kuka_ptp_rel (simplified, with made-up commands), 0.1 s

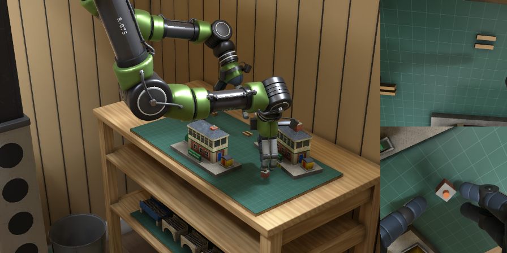R joints 14 9 77 37 -78 99, 534 -275 56, -2 -3 -100, -48 -87 4, 33, tips 0 -26 146, 12 24 147, -12 24 146. L joints -14 36 42 41 -72 93, 643 8 92, 0 0 -100, 0 -100 0, 126, tips 0 74 145, 12 -73 146, -12 -73 147. Torso joints 825. Base. Camera -471 -1318 862, 53 73 -44, 81 -59 -1

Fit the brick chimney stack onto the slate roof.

R: PTP_REL {A1 0.12, A2 0.25, A3 -1.43, A4 0.19, A5 0.86, A6 -0.84}
R: GRIP(33.3)
